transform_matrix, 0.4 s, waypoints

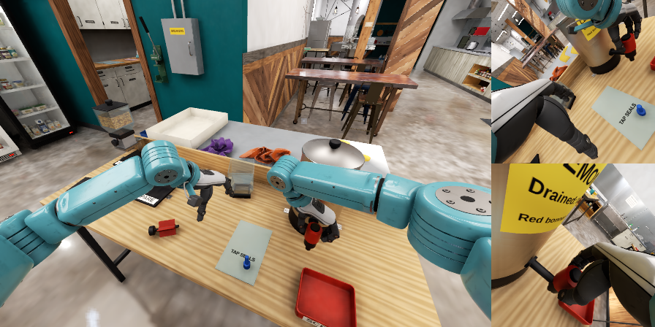R 506 -101 935, 0 0 -100, -17 -99 0, 45, tips 15 17 124, 23 76 125, 6 77 126. L 488 183 1004, 0 0 -100, -91 42 0, 96, tips 15 12 123, 24 -105 124, 6 -106 125. Base. Camera 144 19 1410, 80 18 -58, 22 -98 0
right matrix: 0.986 -0.167 -0.003 0.506 -0.167 -0.986 0.002 -0.101 -0.003 -0.002 -1.000 0.935; gripper: 0.045; thumb: 0.015 0.017 0.124; index: 0.023 0.076 0.125; middle: 0.006 0.077 0.126
left matrix: -0.417 -0.909 0.000 0.488 -0.909 0.417 -0.003 0.183 0.003 -0.002 -1.000 1.004; gripper: 0.096; thumb: 0.015 0.012 0.123; index: 0.024 -0.105 0.124; middle: 0.006 -0.106 0.125
base: 0.000 0.000 0.000

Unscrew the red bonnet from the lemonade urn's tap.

right matrix: 0.985 -0.173 -0.003 0.506 -0.173 -0.985 0.003 -0.102 -0.004 -0.002 -1.000 0.935; gripper: 0.041; thumb: 0.015 0.020 0.124; index: 0.023 0.073 0.125; middle: 0.006 0.073 0.126
left matrix: -0.417 -0.909 0.001 0.488 -0.909 0.417 -0.004 0.182 0.003 -0.002 -1.000 1.005; index: 0.023 -0.106 0.124
